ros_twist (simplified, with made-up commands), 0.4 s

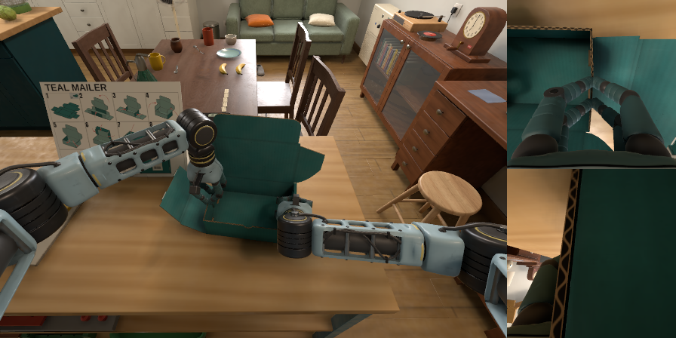R 501 -114 44, 74 -17 -65, 18 98 -5, 4, tips 19 -8 130, 19 12 129, -19 11 130, -19 -9 130. L 513 120 76, -5 0 -100, 12 99 -1, 0, tips 18 6 130, 19 -3 130, -19 -4 129, -19 5 131. Base. Head 0 47. Camera 128 1 594, 68 0 -73, 0 -100 0

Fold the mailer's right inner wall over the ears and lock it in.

right_twist: {linear: {x: 0.000, y: 0.000, z: 0.000}, angular: {x: 0.00, y: 0.00, z: 0.00}}
right_gripper: {position: 0.037}
right_thumb: {thumb_x: 0.000, thumb_y: -0.055, thumb_z: 0.006}
right_index: {index_x: 0.000, index_y: 0.059, index_z: 0.009}
right_middle: {middle_x: 0.000, middle_y: 0.058, middle_z: 0.008}
right_ring: {ring_x: 0.000, ring_y: -0.063, ring_z: 0.009}
left_twist: {linear: {x: -0.001, y: 0.000, z: 0.000}, angular: {x: 0.00, y: 0.00, z: 0.00}}
left_gripper: {position: 0.000}
left_thumb: {thumb_x: 0.000, thumb_y: 0.000, thumb_z: 0.000}
left_index: {index_x: 0.000, index_y: 0.000, index_z: 0.000}
left_middle: {middle_x: 0.000, middle_y: 0.000, middle_z: 0.000}
left_ring: {ring_x: 0.000, ring_y: 0.000, ring_z: 0.000}
cmd_vel: {linear: {x: 0.000, y: 0.000}, angular: {z: 0.000}}
head: {pan: 0.00, tilt: 0.00}
